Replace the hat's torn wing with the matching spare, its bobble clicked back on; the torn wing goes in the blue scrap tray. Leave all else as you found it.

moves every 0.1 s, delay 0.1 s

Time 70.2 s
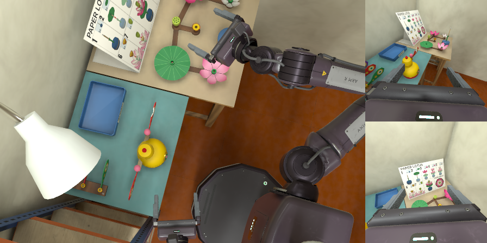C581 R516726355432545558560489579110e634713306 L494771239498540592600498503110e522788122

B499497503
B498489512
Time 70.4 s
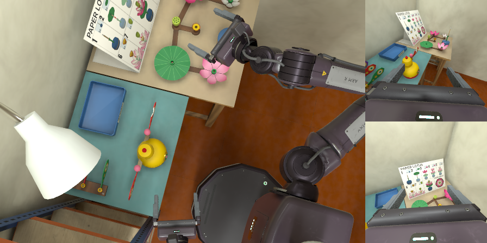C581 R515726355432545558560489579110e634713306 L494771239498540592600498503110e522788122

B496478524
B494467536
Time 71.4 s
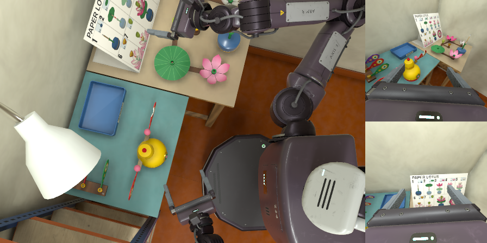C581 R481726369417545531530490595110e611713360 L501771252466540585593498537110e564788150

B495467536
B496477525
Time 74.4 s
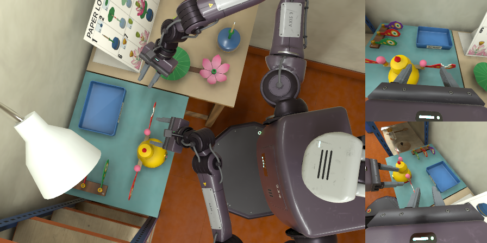C581 R470779328454570445420494559030e577714383 L476800292429567521527499596070e535778193

R508531477500482497500 L500501497500498500495
R508530478500482497500 L501500498500500500495
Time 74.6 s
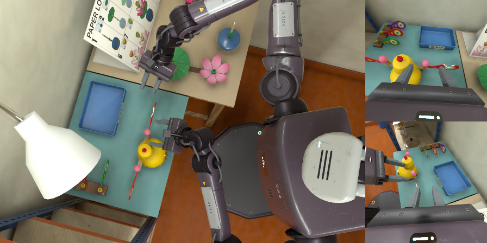C581 R472786323464571439412496547030e570715384 L475801291428567518524500597065e534777193

R508527480500484497500 L501499499500500500495
R506520485500488498500 L501499500500500500495
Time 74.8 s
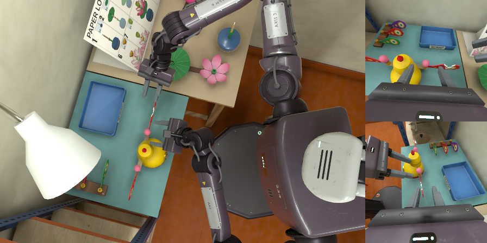C581 R473793319474571435406498535030e563718384 L475801291428567518525500597060e534777193

R505513490500492499500 L502499500500500500495
R503506495501496499500 L502499499500500501495
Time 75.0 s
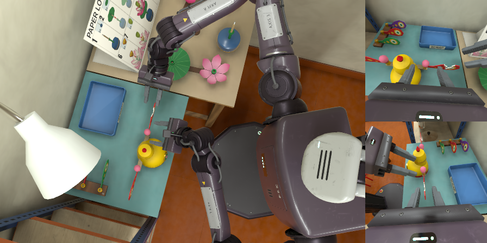C581 R474797316481572433404499527030e558720384 L475801291428567518524500597055e534777193

R502502497501498500500 L502499499500500501495
L501499499500500500495
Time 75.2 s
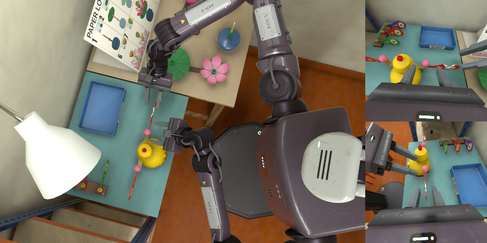C581 R474798315483572433403500525030e556721383 L475801291428567518524500597050e533777193

R501500499500500500500 L501499499500500500495
L501499499500500500495
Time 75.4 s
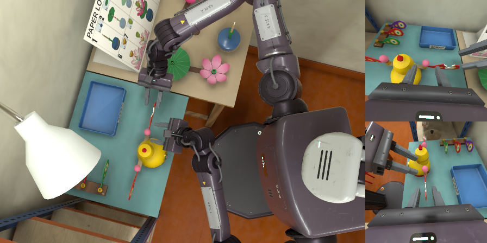C581 R474798315483572433403499524030e555721383 L475801291428567518524500597045e533777193

L501499499500500500495
L501499500500500500495
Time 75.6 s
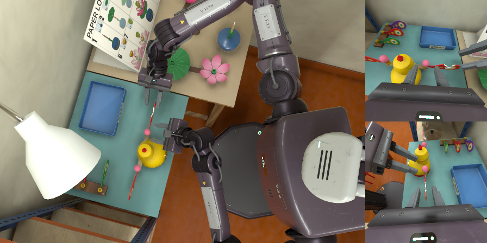C581 R474799315483572433403500524030e555721383 L475801291428567518524500597040e533777193

L501499500500500500496
R502498499 L501499499
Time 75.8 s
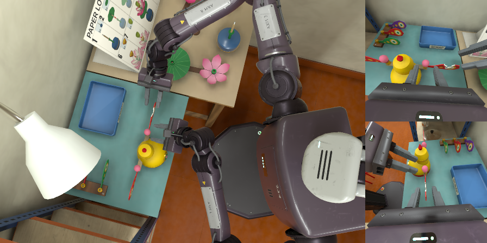C581 R474799315483572433403500524030e555721383 L475801291428567518524500597036e533777193

hold
R502498499
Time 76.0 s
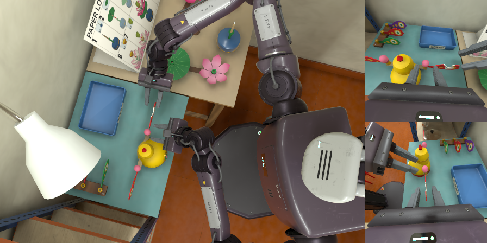C581 R474798315483572433403500524030e555721383 L475801291428567518524500597036e533777193

hold
hold
R500509492500501500500 L495505500500502500500
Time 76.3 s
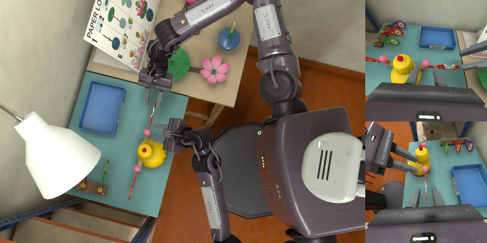C581 R474798315483572433403500524030e555721383 L475801291428567518524500597036e533777193

R500519485500503500500 L489511501500503500500
R499524482 L486514501
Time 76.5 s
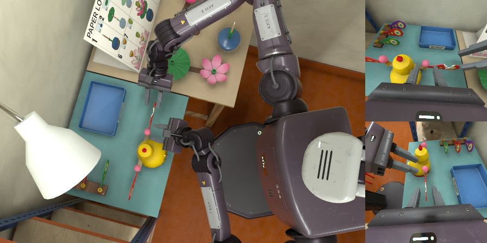C581 R474800314483572433403500525030e555722383 L474802291428567519525500597036e534777193

R498523482500502500500 L487512502501501501500
R497519484 L490509502
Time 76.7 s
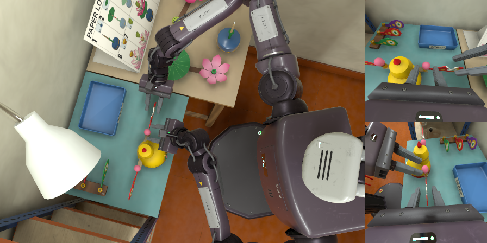C581 R474805310482572433404500527030e552724383 L471805291429567520527500596036e534778194

R498514487500501500470 L494505501500501500495
R500507492 L498502500
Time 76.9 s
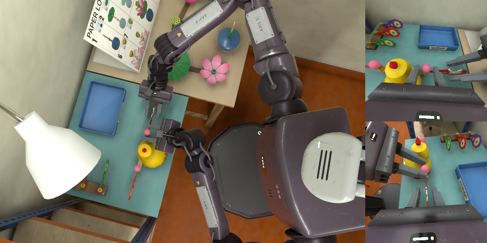C581 R473810306481572433404500528030e549726382 L468808292428567520527500596036e534778194

R501502496 L500501500
hold
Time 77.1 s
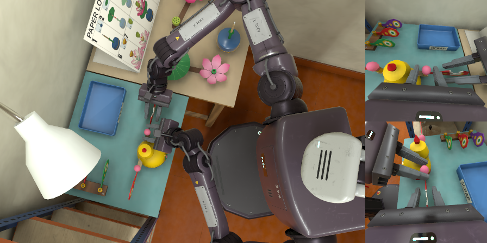C581 R472812304481572433404501528030e547727381 L467808292429567521528500596036e534778195

hold
L501499499500500500495
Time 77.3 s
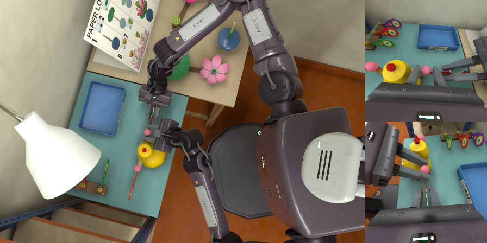C581 R472812304481572433404500528011e547727381 L467809292429567521528500596031e534778195

hold
L502499500501500500495
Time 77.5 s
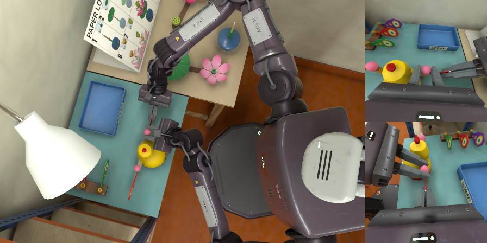C581 R472812304481572433404500528002e547727381 L467809292429567521528500596026e534778195

hold
L501499499500500500495
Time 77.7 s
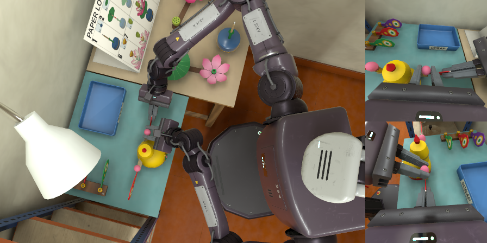C581 R472812304481572433404500528002e547727381 L467808293429567521528500596024e534778195

L501499499
L501499499500500500495
hold
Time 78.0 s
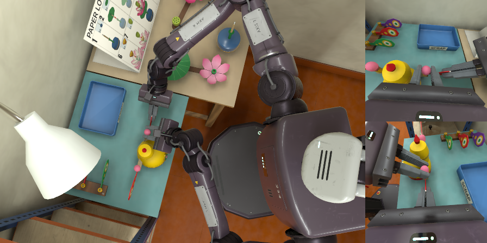C581 R472812304481572433404500528002e547727381 L467808293429567521528500596023e534778195

L501496497
L500493496
L500492495
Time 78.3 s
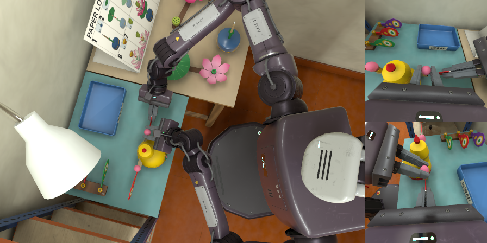C581 R472812304481572433404500528002e547727381 L467808292429567521528500596023e534778194

L500494495
L500496496
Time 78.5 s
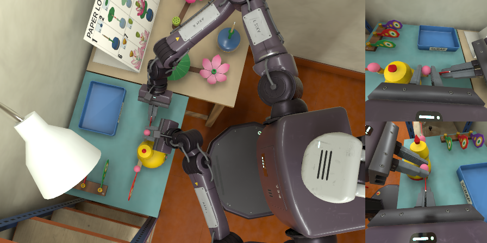C581 R472812304481572433404500528002e547727381 L467807292429567521528499596023e535778194

L500497496
hold
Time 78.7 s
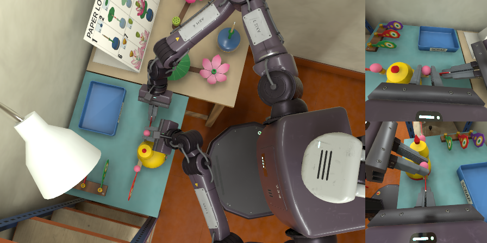C581 R472812304481572433404500528002e547727381 L467806291429567521528499596023e535778194

L501499499
hold
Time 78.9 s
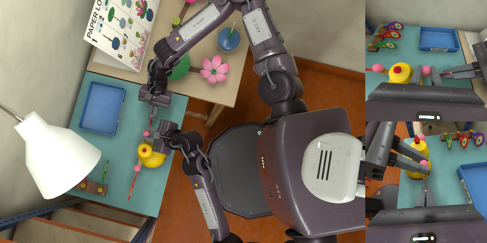C581 R472812304481572433404500528002e547727381 L467805291429567521528500596023e535778194

hold
L506491499
L512484499
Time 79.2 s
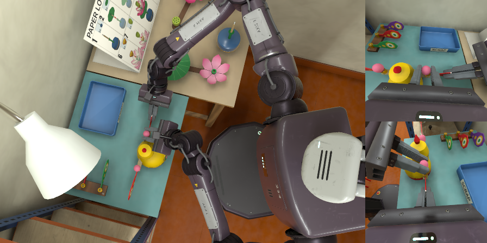C581 R472812304481572433404500528002e547727381 L467805291429567521528500596023e535778194

R501498499501500500500 L523485497
R501497499503500500500 L532491494
